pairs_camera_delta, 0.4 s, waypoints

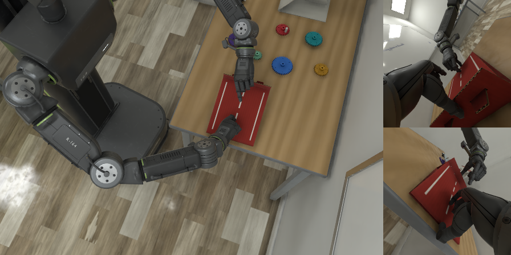R 139 14 1219, 44 17 88, 31 -95 2, 31, tips 13 9 91, 13 69 92, 5 37 62, -9 33 56, -18 33 50. L 176 -127 1197, 23 71 66, 31 -70 64, 61, tips 12 13 102, 12 -83 106, 5 -37 62, -8 -34 55, -18 -33 50. Base. Camera 1160, -2 -35 -94

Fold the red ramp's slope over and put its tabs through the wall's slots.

R: position x=+2 y=-3 z=+8 rotation rx=-1.7 ry=-0.8 rz=+0.3 grip=-4 thumb thumb_x=+2 thumb_y=+4 thumb_z=-1 index index_x=+0 index_y=+1 index_z=+0 middle middle_x=+0 middle_y=+0 middle_z=+1 ring ring_x=+0 ring_y=+0 ring_z=+1 little little_x=+0 little_y=+0 little_z=+0 | L: position x=+5 y=-10 z=+4 rotation rx=-0.7 ry=-0.3 rz=+0.1 grip=-25 thumb thumb_x=+4 thumb_y=-26 thumb_z=+5 index index_x=+0 index_y=-2 index_z=+0 middle middle_x=+0 middle_y=+0 middle_z=+0 ring ring_x=+0 ring_y=+0 ring_z=+1 little little_x=+0 little_y=+0 little_z=+0 | base forward=+0 left=+0 turn_left=+0.0
